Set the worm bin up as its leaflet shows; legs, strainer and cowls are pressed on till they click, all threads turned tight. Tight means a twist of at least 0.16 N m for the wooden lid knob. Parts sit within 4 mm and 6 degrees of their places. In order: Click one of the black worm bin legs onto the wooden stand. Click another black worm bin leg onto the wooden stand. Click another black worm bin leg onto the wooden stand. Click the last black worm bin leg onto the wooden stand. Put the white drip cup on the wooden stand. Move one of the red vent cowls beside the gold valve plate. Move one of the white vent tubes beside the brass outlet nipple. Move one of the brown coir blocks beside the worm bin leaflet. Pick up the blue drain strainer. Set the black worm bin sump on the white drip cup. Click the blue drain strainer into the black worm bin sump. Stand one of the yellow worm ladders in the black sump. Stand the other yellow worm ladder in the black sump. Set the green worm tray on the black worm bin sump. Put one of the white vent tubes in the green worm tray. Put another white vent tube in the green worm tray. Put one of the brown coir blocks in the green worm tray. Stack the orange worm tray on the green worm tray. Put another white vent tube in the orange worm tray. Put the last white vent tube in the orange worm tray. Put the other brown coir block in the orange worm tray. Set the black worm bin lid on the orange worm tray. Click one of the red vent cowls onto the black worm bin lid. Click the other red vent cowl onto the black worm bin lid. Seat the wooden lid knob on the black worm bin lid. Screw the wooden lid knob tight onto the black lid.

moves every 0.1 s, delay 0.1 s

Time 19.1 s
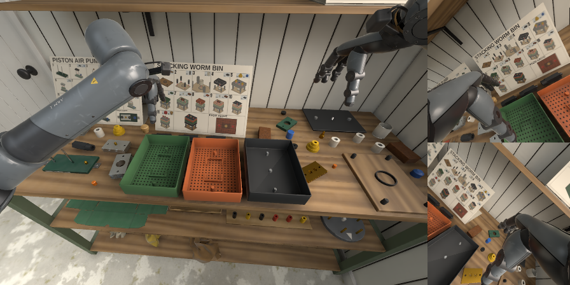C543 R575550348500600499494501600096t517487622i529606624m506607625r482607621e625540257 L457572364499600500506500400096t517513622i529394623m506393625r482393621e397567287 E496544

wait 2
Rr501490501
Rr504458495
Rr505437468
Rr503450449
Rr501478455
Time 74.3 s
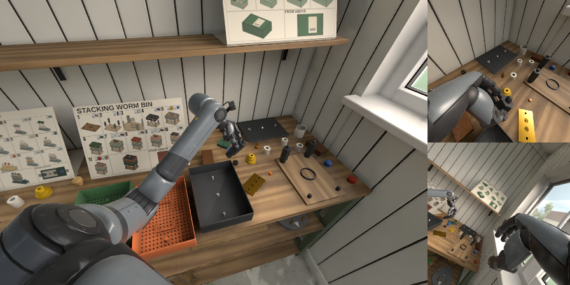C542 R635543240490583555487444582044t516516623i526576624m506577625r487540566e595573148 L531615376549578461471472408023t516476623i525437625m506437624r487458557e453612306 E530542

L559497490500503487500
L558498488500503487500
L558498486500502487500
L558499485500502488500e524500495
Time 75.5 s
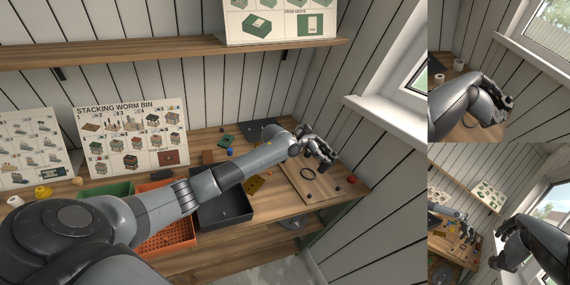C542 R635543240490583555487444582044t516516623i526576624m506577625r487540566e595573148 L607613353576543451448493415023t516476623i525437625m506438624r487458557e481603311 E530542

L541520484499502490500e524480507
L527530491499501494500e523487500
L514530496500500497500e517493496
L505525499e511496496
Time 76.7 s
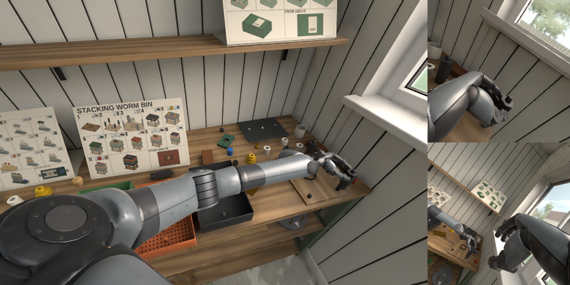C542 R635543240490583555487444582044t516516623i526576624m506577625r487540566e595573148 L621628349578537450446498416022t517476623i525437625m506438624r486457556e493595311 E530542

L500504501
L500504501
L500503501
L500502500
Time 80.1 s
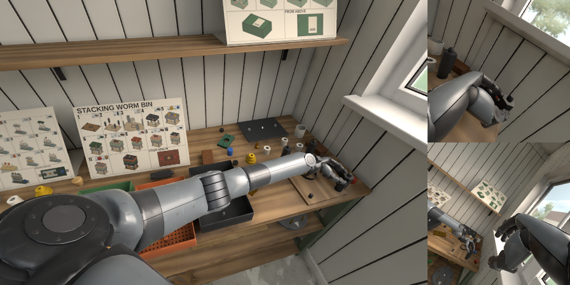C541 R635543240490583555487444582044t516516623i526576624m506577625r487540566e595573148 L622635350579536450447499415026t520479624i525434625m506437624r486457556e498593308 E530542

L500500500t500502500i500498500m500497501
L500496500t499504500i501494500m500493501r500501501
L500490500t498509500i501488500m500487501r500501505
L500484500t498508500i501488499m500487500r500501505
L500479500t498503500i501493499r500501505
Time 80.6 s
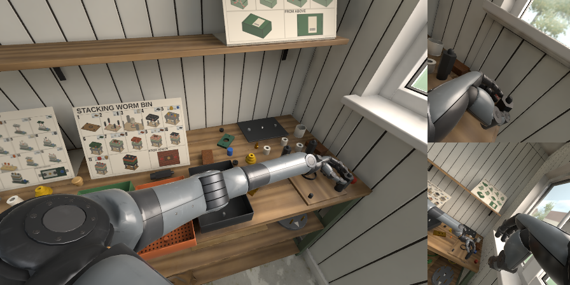C542 R635543240490583555487444582044t516516623i526576624m506577625r487540566e595573148 L622632350579536450447499415042t519485624i526425625m506427625r487458559e496594310 E530542

L501472499499501500500r500501505
L502466499499502500500r500501505
L503457499
L502452499500502500500r500501502
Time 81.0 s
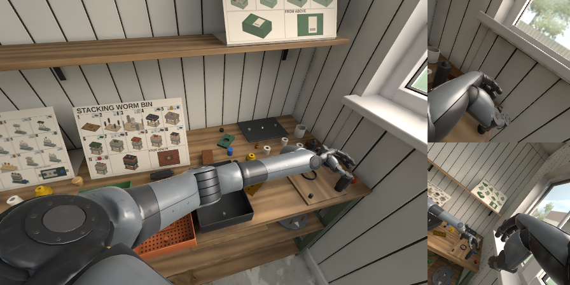C542 R635543240490583555487444582044t516516623i526576624m506577625r487540566e595573148 L623619350578536448445498416049t517486624i526421624m506421624r487459565e492592314 E530542

L500455500500501500500e493491510
L498462500500499500500e493494508
L497472501500498500500
L496482501500498500500
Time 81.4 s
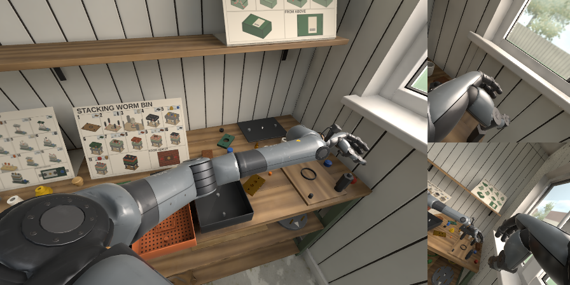C542 R635543240490583555487444582044t516516623i526576624m506577625r487540566e595573148 L622600350578536449446498416049t517486624i526421624m506421624r487460567e490590317 E530542

L487491502501497502500
L475497502502496505500
L460499503502495509500
L448499504502494512500
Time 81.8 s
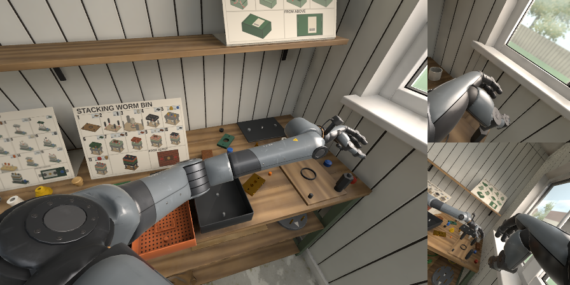C542 R635544240490583555487444582044t516516623i526576624m506577625r487540566e595573148 L615598351578542453450497413048t517486624i526421624m506421624r487460567e480595318 E530542

L441501505503494513500
L440502505503494514500e454504507
L441503504503493514500e455499507
L442504504502493514500
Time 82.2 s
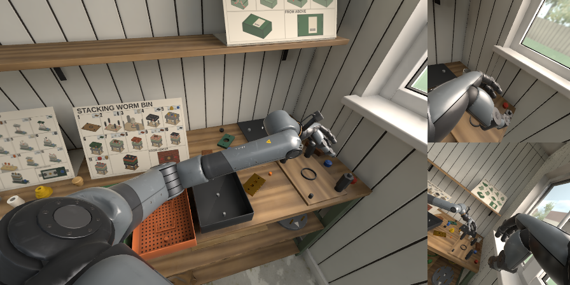C542 R635543240490583555487444582044t516516623i526576624m506577625r487540566e595573148 L590598353573558464461492408048t517486624i526421624m506421624r487460567e461598320 E530542

L441506504502494515500
L441506505503494515500
L441507505503494515500
L441508504502494515500
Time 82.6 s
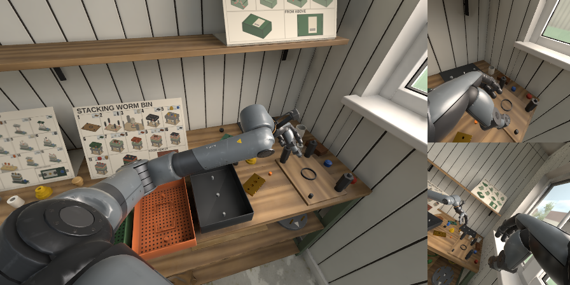C542 R635543240490583555487444582044t516516623i526576624m506577625r487540566e595573148 L564601356563574474473489404048t517486624i526421624m506421624r487460567e443596320 E530542

L442510504502494515500e461487496
L442511505503493515500e461486494
L442512505503493515500e462485492
L443512504502494514500
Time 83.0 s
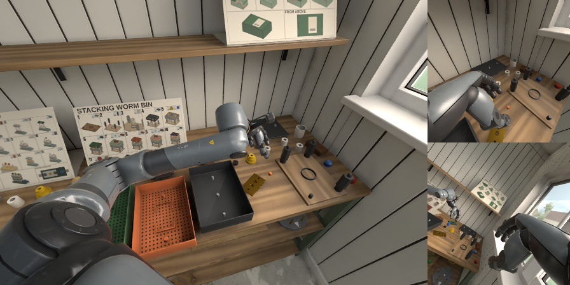C542 R635543240490583555487444582044t516516623i526576624m506577625r487540566e595573148 L538605358548586484486490401048t517486624i526421624m506421624r487460567e426591317 E530542

L443513504502494515500
L442515505502493515500
L443516505502493514500
L443516505502493514500
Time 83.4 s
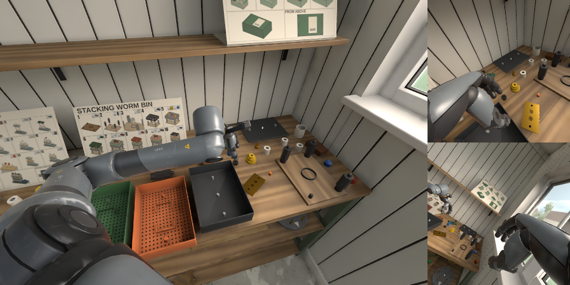C542 R635543240490583555487444582044t516516623i526576624m506577625r487540566e595573148 L513611360531595492499492400048t517486624i526421624m506421624r487460567e411584311 E530542

L443517505502493515500e471477483
L444518505502493515500
L445519505503493514500
L445520504503493514500
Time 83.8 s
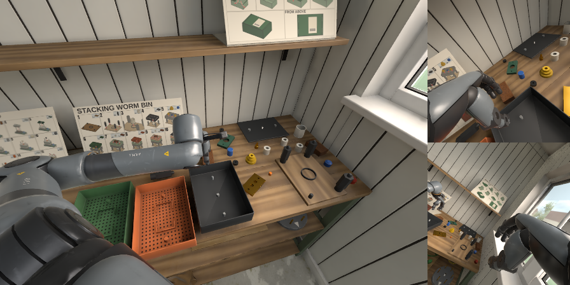C542 R635543240490583555487444582044t516516623i526576624m506577625r487540566e595573148 L488619363511599498510497401048t517486624i526421624m506421624r487460567e400575303 E530542

L444521504502493514500
L446521505502493514500e484479485
L451522505503494513500
L458522504502495511500
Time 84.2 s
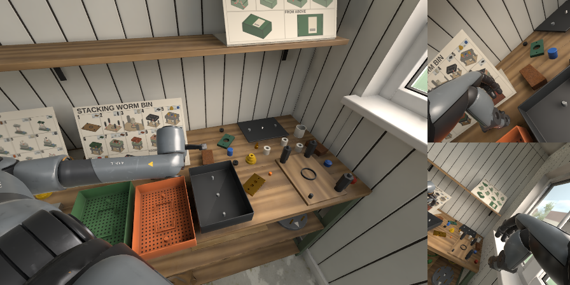C541 R635543240490583555487444582044t516516623i526576624m506577625r487540566e595573148 L464627365491600502520504402048t517486624i526421624m506421624r487460567e393567296 E530542

L469519502501496508500
L479516501501497505500
L489510501501498503500
hold
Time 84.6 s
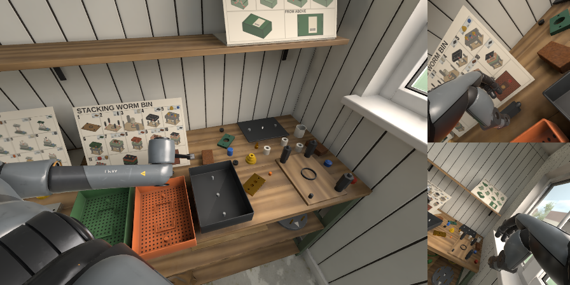C542 R635543240490583555487444582044t516516623i526576624m506577625r487540566e595573148 L452635366481598503525508403048t517486624i526421624m506421624r487460567e392566294 E530542

hold
hold
L500514500
L499528501500501499500
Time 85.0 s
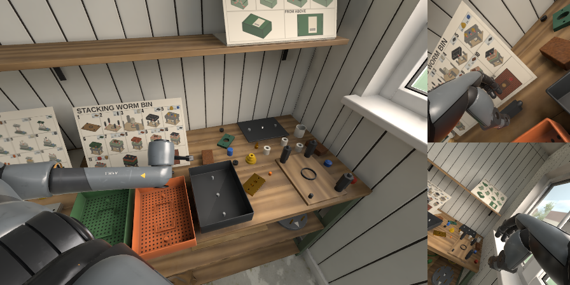C541 R635543240490583555487444582044t516516623i526576624m506577625r487540566e595573149 L451639366480598503525508404048t517486624i526421624m506421624r487460567e392568294 E530542

L499530502
L499524501
L500515500
L500509499
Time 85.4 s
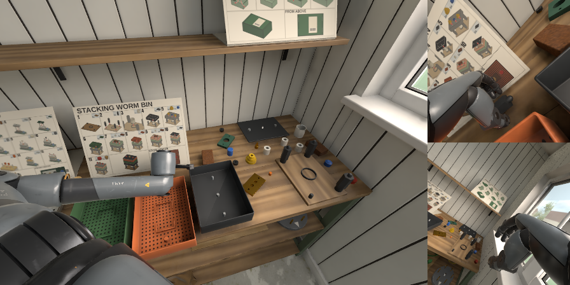C542 R635543240490583555487444582044t516516623i526576624m506577625r487540566e595573148 L451648366481598504524508403048t517486624i526421624m506421624r487460567e394575293 E530542

hold
L500501500
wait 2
Lt500497500i500503500m500503500
Lt500495500i500505500m500505500
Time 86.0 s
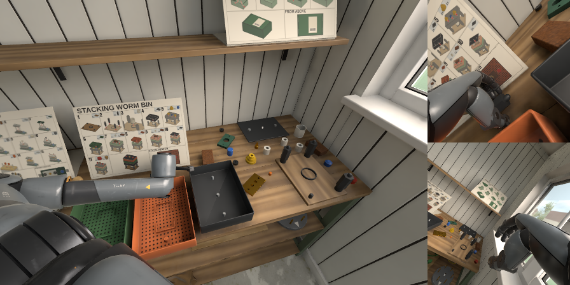C542 R635543240490583555487444582044t516516623i526576624m506577625r487540566e595573148 L451649366481598504524508403048t517486624i526421624m506421624r487460567e394576293 E530542

Lm500505500
Lt500496500i500504500m500505500
Lt500496500i500504500m500505500
Lt500496500i500504500m500505500
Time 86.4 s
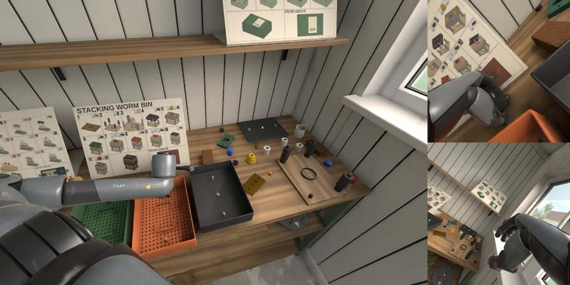C542 R635543240490583555487444582044t516516623i526576624m506577625r487540566e595573148 L451649366481598504524508403037t517481624i526427624m506427624r487460567e394576293 E530542

Lt500496500i500504500m500505500
Lt500496500i500504500m500505500
Lt500501500i500504500m500499500
Lt500499500i500499500m500501500
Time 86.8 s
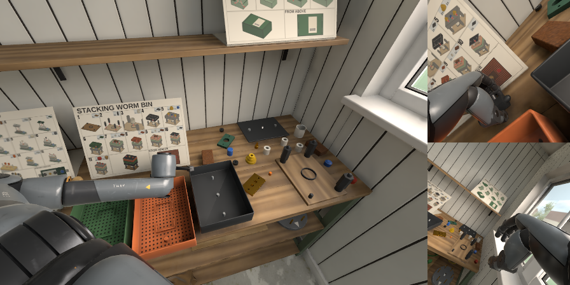C542 R635543240490583555487444582044t516516623i526576624m506577625r487540566e595573148 L451649366481598504524508403030t517478624i526431625m506431625r487460567e394576293 E530542

Lt501487497i500504499m500506498r500500498
Lt502474493i499510497m500512496r500500497
Lt503468489i499515496m500515494r500500497
Lt502472491m500516494r500500497
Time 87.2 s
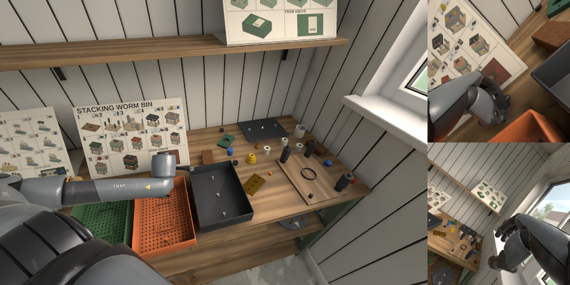C542 R635543240490583555487444582044t516516623i526576624m506577625r487540566e595573148 L451649366481598504524508403027t517474623i526431624m506431625r487460564e394576293 E530542

Lt503472490i499516495m500517493r500500497
Lr500500497
Lr500500497
L500498500r500500497e500496502
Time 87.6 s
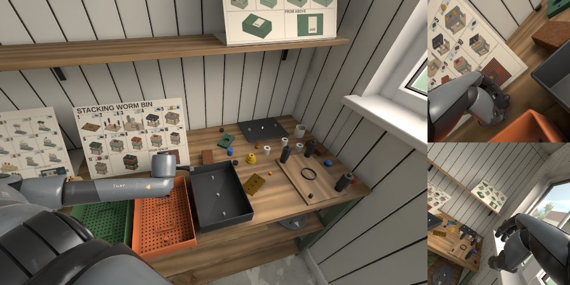C542 R635543240490583555487444582044t516516623i526576624m506577625r487540566e595573148 L451649366481598504524508403025t517474623i525432624m506432624r487460561e394576293 E530542

L500487498498500499500e497485503
L500475496496500498500
L501470492492500497500r500499499
L502470488487500495500
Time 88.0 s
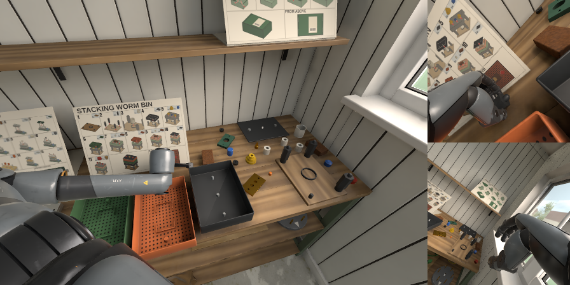C542 R635543240490583555487444582044t516516623i526576624m506577625r487540566e595573148 L451642365483599500524504403025t517474623i525432624m506432624r487460558e392567293 E530542

L504475485485501493500
L506478483483502492500r500499499
L508480482482502490500
L511481480482503488500
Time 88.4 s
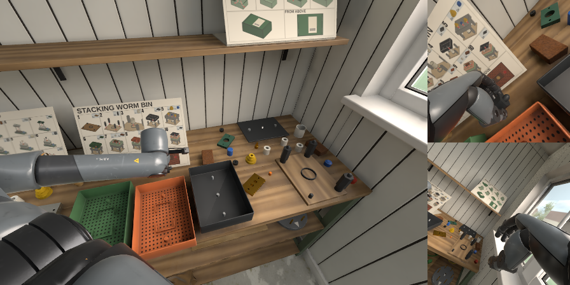C542 R635543240490583555487444582044t516516623i526576624m506577625r487540566e595573148 L454631357493597477522479405025t517474623i525432624m506432624r487458557e389559291 E530542

L513481478482505485500
L516481476481506483500
L520481474482507479500
L523481475483508475500
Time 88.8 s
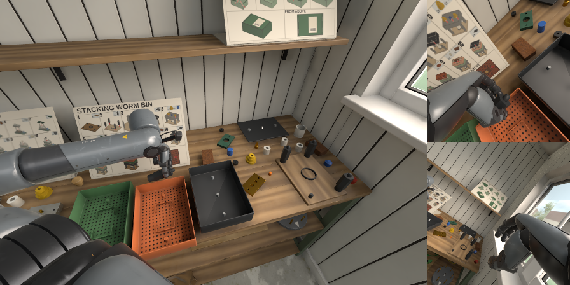C541 R635543240490583555487444582044t516516623i526576624m506577625r487540566e595573148 L461623347512587452507451413025t517474623i525432624m506432624r487458557e388566286 E530542

L524483477485508472500
L524485480488508471500
L522488483492507469500
L519489486495506468500
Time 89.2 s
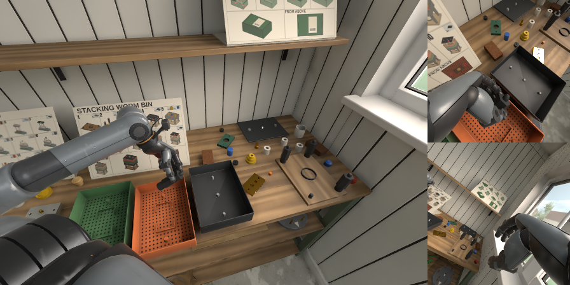C542 R635543240490583555487444582044t516516623i526576624m506577625r487540566e595573148 L472615336537565434474439425025t517474623i525432624m506432624r487458557e389579278 E530542

L516491488498505468500
L513493492501503468500
L508496495504502468500
L504497497506500468500
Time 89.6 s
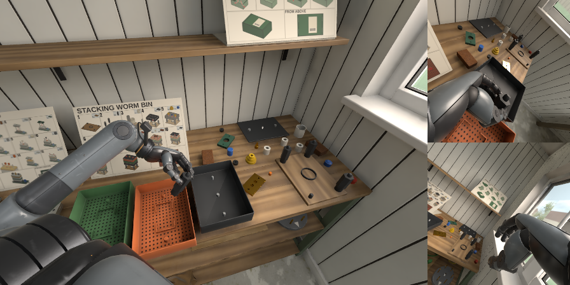C542 R635543240490583555487444582044t516516623i526576624m506577625r487540566e595573148 L479611331560539430441463428025t517474623i525432624m506432624r487458557e395595267 E530542

L500498499507498471500
L497499500508497475500
L496500500507498481500
L496501500504498487500
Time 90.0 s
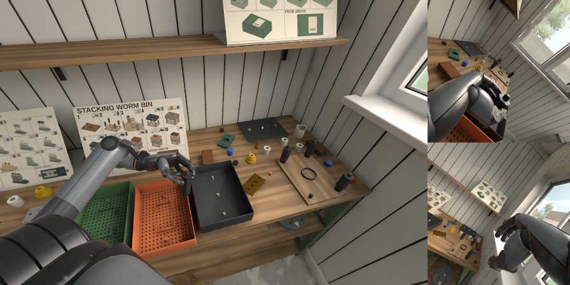C542 R635543240490583555487444582044t516516623i526576624m506577625r487540566e595573148 L479610331573522435435492424025t517474623i525432624m506432624r487458557e404607257 E530542

L498501501502499493500
hold
hold
hold
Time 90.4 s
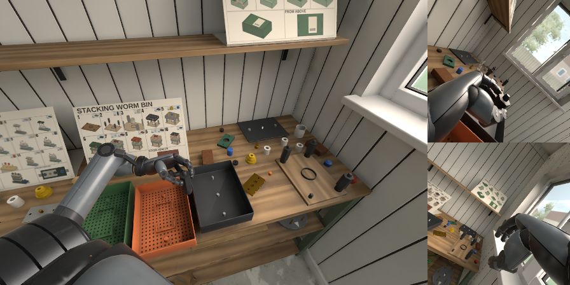C542 R635543240490583555487444582044t516516623i526576624m506577625r487540566e595573148 L478610331575518437436500423025t517474623i525432624m506432624r487458557e406609256 E530542

B500500498
B500500492
B500500482
B500500471
R501500498 B500500461
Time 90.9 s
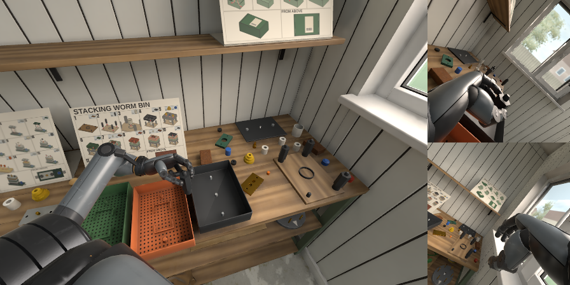C542 R635543240490583555487444582044t516516623i526576624m506577625r487540566e595573148 L478610331575518437436500423025t517474623i525432624m506432624r487458557e406609256 E530542

B500500453
L501499500 B500500446
B500500440
B500500434
